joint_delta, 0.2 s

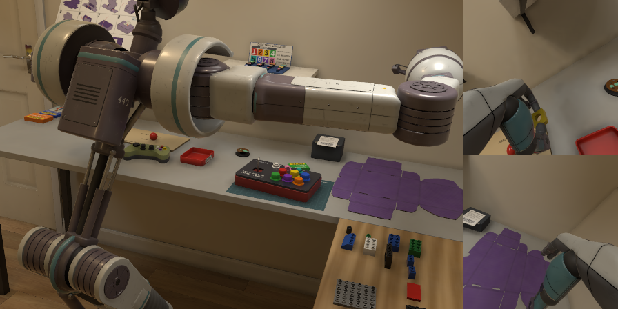R joints 122 84 -90 95 77 -60 23, 714 -635 281, 0 0 -100, 99 -16 0, 119, tips 21 -14 152, 30 130 154, 6 130 155. L joints 94 58 -78 114 41 -75 73, 737 269 112, 1 1 -100, -97 -22 -1, 15, tips 24 -33 133, 26 -82 135, 9 -55 79. Torso joints 438. Base. Camera -881 -785 729, 83 43 -36, 48 -88 5

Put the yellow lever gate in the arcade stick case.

R499500500500500501500500t500500500 L498461495529488459528485t500491497i501511495m500500500 B500500500
